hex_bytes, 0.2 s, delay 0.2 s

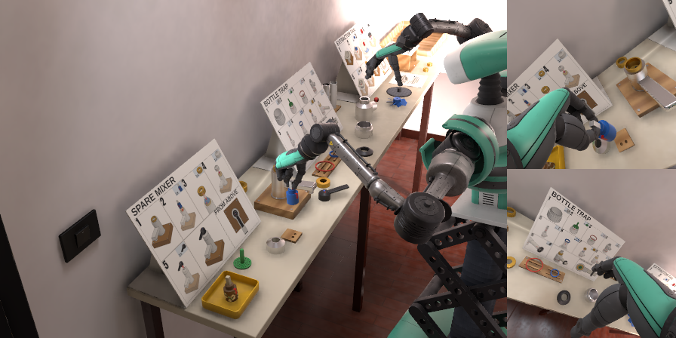R 411 748 1820, 0 100 0, -78 0 62, 96, tips 15 -12 123, 21 106 124, 4 106 125, -13 107 122, -28 104 102. L 77 890 1405, 0 100 0, 89 0 -46, 0, tips 14 -36 124, 18 -55 126, 6 -44 67, -10 -40 59, -21 -40 54. Camera 1071, -2 51 86, 100 3 0

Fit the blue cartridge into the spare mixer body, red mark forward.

8008008008008008000008008008008008008008008008008008008008008008009D86A07648008037E6FFF8008008008008008008008007ED800800800800800800
